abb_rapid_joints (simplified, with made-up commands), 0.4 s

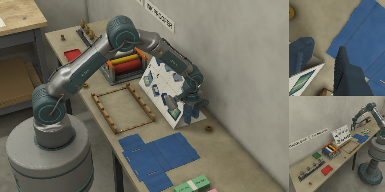R joints 12 43 92 0 45 -119, 615 -122 128, -1 0 -100, -96 -30 1, 37. Torso joints 275. Base. Camera -159 -1248 1324, 35 71 -61, 90 -45 -1
MoveAbsJ [11.7,43.3,92.3,0.0,44.9,-118.9], v10, fine, tool0;
g_MoveTo 36.8;
Set_torso [274.5];
Set_base [0.0,0.0,0.0];

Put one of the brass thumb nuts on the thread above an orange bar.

MoveAbsJ [11.2,57.3,71.6,-0.1,51.0,-120.5], v300, fine, tool0;
Set_base [0.0,-0.1,0.0];
